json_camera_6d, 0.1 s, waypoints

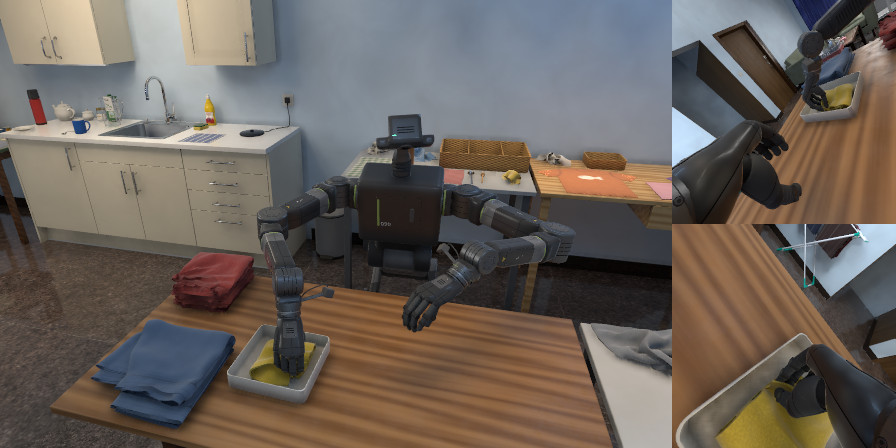R -98 364 1151, 1 80 60, 7 59 -80, 2, tips 16 42 123, 21 59 125, 4 60 125, -13 55 122, -28 56 109. L 204 244 1105, -28 92 26, 84 11 53, 51, tips 15 -14 125, 21 -79 126, 4 -80 126, -13 -80 122, -28 -82 110. Base. Camera 843, -2 -91 -42
{"right": {"position": [-0.098, 0.364, 1.151], "rotation": [0.998, -0.047, 0.049, 0.068, 0.593, -0.802], "gripper": 0.002, "thumb": [0.016, 0.042, 0.123], "index": [0.021, 0.059, 0.125], "middle": [0.004, 0.060, 0.125], "ring": [-0.013, 0.055, 0.122], "little": [-0.028, 0.056, 0.109]}, "left": {"position": [0.204, 0.244, 1.105], "rotation": [-0.465, -0.366, 0.806, 0.839, 0.109, 0.533], "gripper": 0.051, "thumb": [0.015, -0.014, 0.125], "index": [0.021, -0.079, 0.126], "middle": [0.004, -0.080, 0.126], "ring": [-0.013, -0.080, 0.122], "little": [-0.028, -0.082, 0.110]}, "base": [0.000, 0.000, 0.000]}

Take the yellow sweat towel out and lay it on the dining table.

{"right": {"position": [-0.101, 0.343, 1.146], "rotation": [0.998, -0.045, 0.051, 0.067, 0.524, -0.849], "gripper": 0.000, "thumb": [0.018, 0.062, 0.114], "index": [0.020, 0.045, 0.120], "middle": [0.004, 0.053, 0.123], "ring": [-0.012, 0.054, 0.122], "little": [-0.028, 0.057, 0.109]}, "left": {"position": [0.204, 0.245, 1.105], "rotation": [-0.465, -0.366, 0.806, 0.839, 0.109, 0.533], "gripper": 0.050, "thumb": [0.015, -0.013, 0.125], "index": [0.021, -0.079, 0.126], "middle": [0.004, -0.080, 0.126], "ring": [-0.013, -0.079, 0.122], "little": [-0.028, -0.082, 0.110]}, "base": [0.000, 0.000, 0.000]}
